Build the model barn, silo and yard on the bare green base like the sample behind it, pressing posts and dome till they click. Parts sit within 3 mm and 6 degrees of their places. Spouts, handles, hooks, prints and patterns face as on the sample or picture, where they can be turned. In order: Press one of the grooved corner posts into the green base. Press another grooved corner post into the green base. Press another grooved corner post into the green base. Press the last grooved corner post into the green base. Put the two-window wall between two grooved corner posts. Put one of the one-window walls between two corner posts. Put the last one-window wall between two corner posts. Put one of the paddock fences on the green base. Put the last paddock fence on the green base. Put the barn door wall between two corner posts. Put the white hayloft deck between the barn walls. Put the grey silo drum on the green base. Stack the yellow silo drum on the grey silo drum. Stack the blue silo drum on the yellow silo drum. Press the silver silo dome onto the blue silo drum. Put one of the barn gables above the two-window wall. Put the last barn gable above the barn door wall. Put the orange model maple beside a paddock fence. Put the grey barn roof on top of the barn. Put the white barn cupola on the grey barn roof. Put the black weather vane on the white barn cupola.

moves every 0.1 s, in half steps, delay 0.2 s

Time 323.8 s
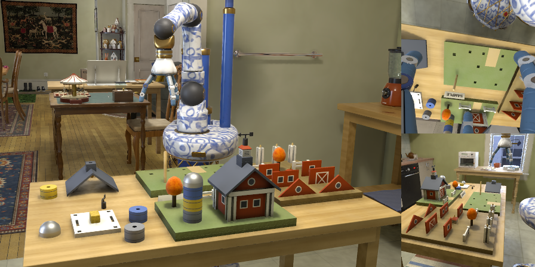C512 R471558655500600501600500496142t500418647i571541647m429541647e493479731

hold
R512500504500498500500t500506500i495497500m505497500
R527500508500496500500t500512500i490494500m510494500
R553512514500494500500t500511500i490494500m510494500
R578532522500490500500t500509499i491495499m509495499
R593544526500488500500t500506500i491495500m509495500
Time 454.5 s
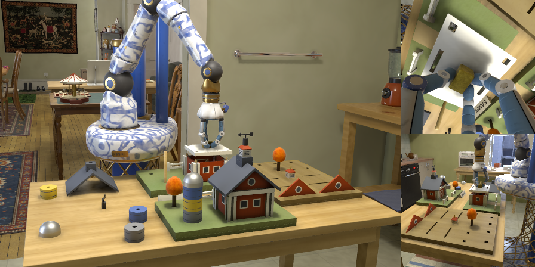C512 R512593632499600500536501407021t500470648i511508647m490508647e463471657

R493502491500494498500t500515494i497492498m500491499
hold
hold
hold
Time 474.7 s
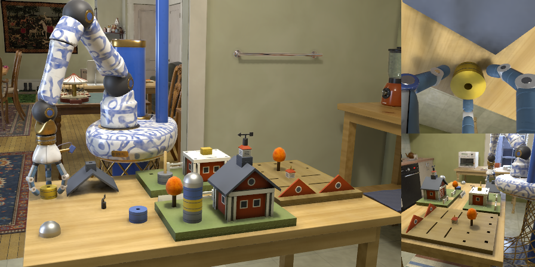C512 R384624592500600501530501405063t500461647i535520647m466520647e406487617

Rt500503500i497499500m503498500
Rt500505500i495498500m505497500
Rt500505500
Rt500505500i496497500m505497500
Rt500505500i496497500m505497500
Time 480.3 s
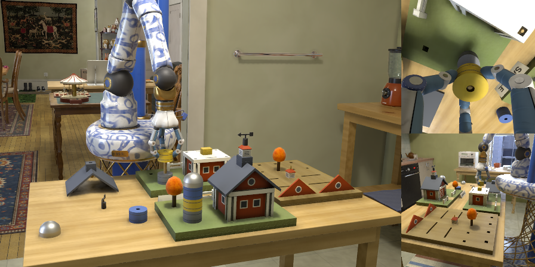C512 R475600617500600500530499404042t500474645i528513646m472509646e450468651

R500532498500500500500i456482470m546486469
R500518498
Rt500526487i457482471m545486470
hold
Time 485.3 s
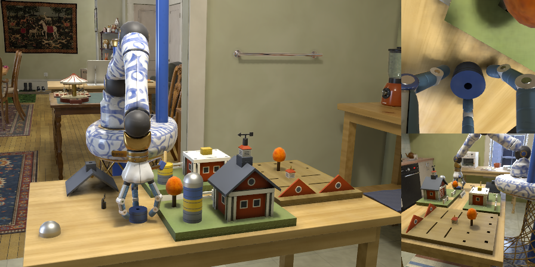C512 R461624549500600501529501404063t500460647i534520647m465520647e451503605

Rt500505500i496497500m505498500
R500500500
Rt500505500i496497500m504498500
Rt500505500i496498500m504497500
Rt500505500i496498500m504497500
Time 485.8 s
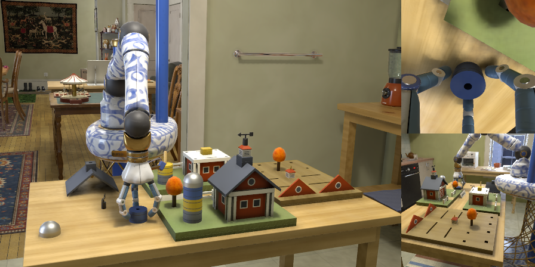C512 R461624549501600501529500404056t500464647i532518647m469518647e451503605

Rt500505500i496498500m504497500
Rt500501500i499500500m501500500
Rt500513495i484491493m517490493
Rt500526488i469482482m532482482
Rt500535481i459476471m541476470
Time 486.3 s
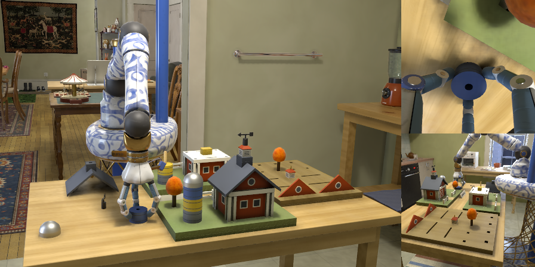C512 R461624549501600501529500404048t500469647i528516647m472516647e451503605

R500500500t500533482i461477473m540477472
hold
Ri461476473m539477473
R500496500t500532483
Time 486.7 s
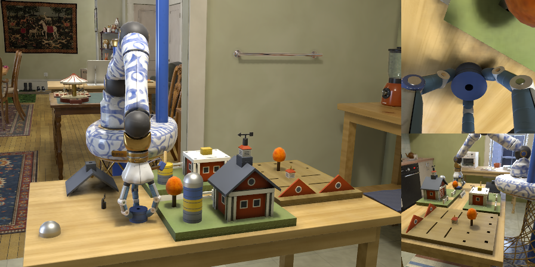C512 R461624549501600501529500404043t500471646i526516645m474515646e451503605

R500494500
R500490500e509496505
R499486504e509492509
R504466517e503470521
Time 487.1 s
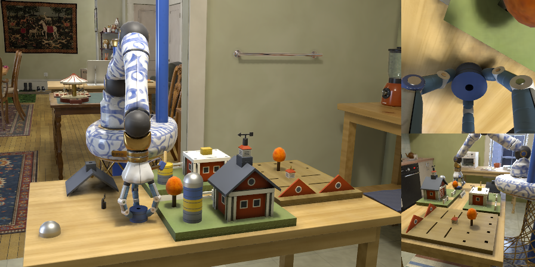C512 R461623549501600501529500404043t500471645i526516646m474515646e451503605

R504442531
R509422550
R513416565
R515422575
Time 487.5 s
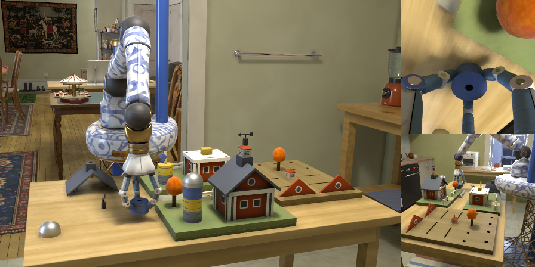C512 R462616552501600500530500404043t500471645i526516646m474515646e452497609

R518432585
R519444594
R520450600i462475472m539478472
R519456602
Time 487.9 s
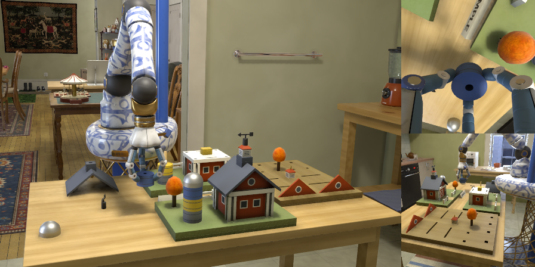C512 R465601567501600500530500404043t500471645i526516646m474515646e451482624

R519458602
R521458602
R521460604
R521470606
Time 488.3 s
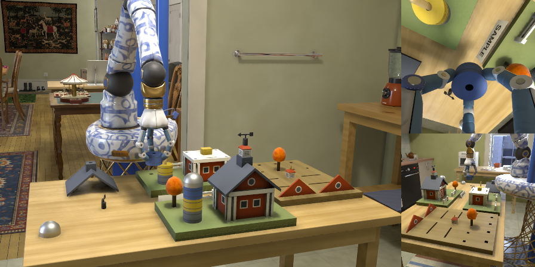C512 R469591588501600500530499404043t500471645i526516645m475515646e448471641

R519482602
R516500581
R510512554
R506512527
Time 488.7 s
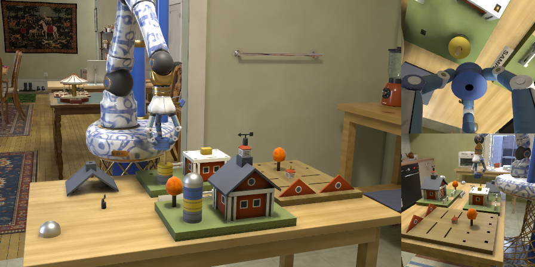C512 R473585609500600500530499404043t500471645i526516645m475515646e442464656

hold
R502500502502500500500
hold
R500500498
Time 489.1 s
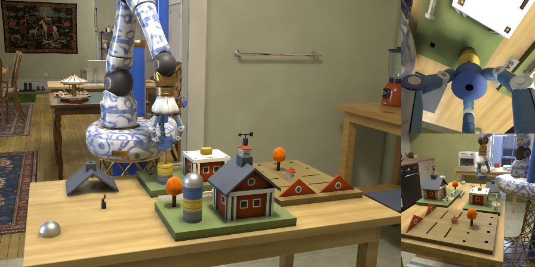C512 R475587617500600500530500404043t500471645i526516645m475515646e441464659

hold
R498508500
R498518502
R500522500
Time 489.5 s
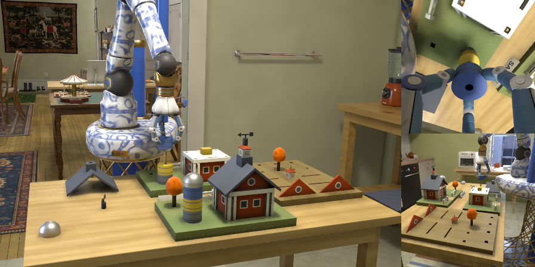C512 R475587617500600501530501404043t500471645i526516645m475515646e441464658

R500520500
R500512500
hold
hold
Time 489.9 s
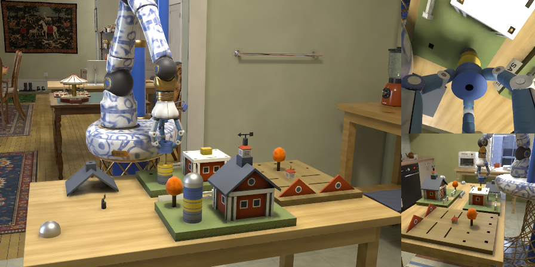C512 R475590617500600501530501404043t500471645i526516645m475515646e444465656

hold
R500522500
R500542500
R500550500
R498542500
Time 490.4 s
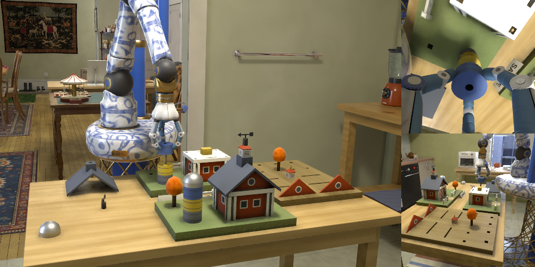C512 R475593617500600501530501404043t500471645i527516645m475515646e445465655

R498524500498500498500
R500508500
hold
hold
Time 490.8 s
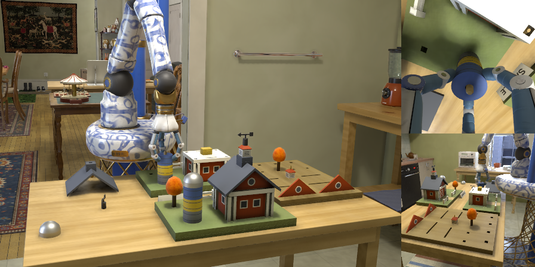C512 R475601617500600501530501404043t500471645i527516645m475515645e451468649

Rt500493500i495496497m504498498
Rt500482500i513507500m487507500
Rt500479499i512508499m488508499
Rt500487499i513510499m487509499
Rt500502501i504503501m495503501
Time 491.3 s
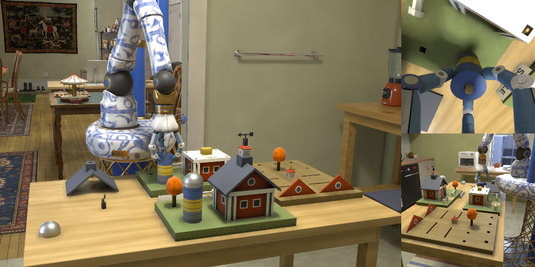C512 R475602616501600500529500404050t500464645i529516645m473516645e451468649

Rt500509502i498498502m501499502
Ri495496502m504497502
hold
Rm502498500
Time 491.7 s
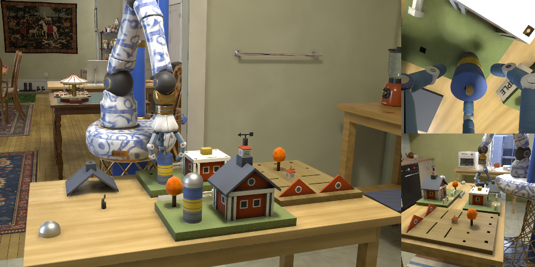C512 R475602617501600500529500404072t500457646i539523646m462523646e451468649

hold
hold
R500492500
R500482500
R500472500
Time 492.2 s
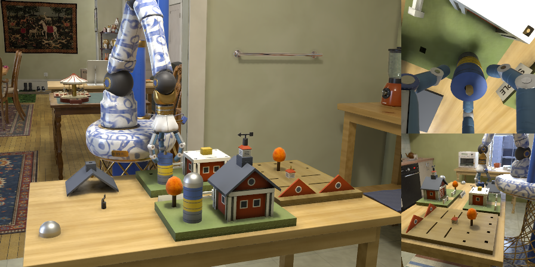C512 R475602617501600500529500404064t500460647i535520647m465520647e451468649

R497466495
R482462473
R463462448
R446478425
